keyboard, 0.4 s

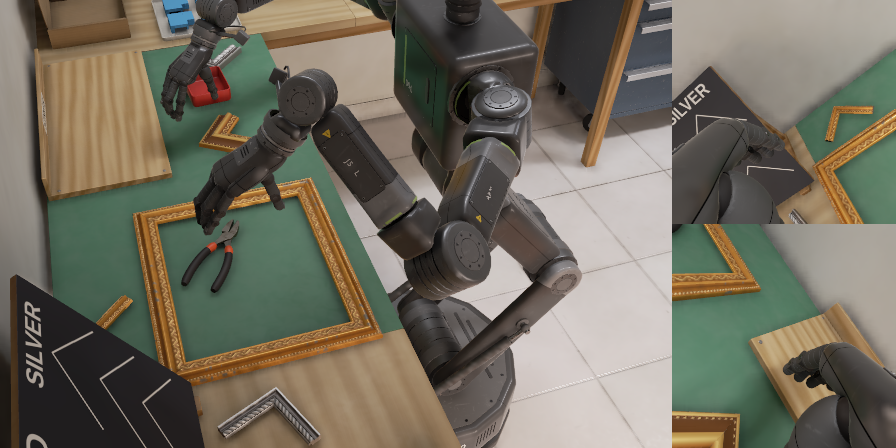R -323 1003 1466, 0 100 0, -68 0 -74, 96, tips 15 -9 124, 21 102 125, 4 103 125, -12 103 122, -28 102 103. L -144 783 864, 0 100 0, 96 0 28, 96, tips 15 10 124, 21 -103 125, 4 -104 125, -12 -104 122, -28 -103 103. Base. Camera 1109, 0 69 73, 100 0 0

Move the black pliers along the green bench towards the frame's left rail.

R> r1 x20 thumb 0 8 1 index 0 -6 0 middle 0 -5 0 ring 0 -6 0 little 0 -5 2 L> a30 f80 w62 e10 x4 thumb 0 -2 0
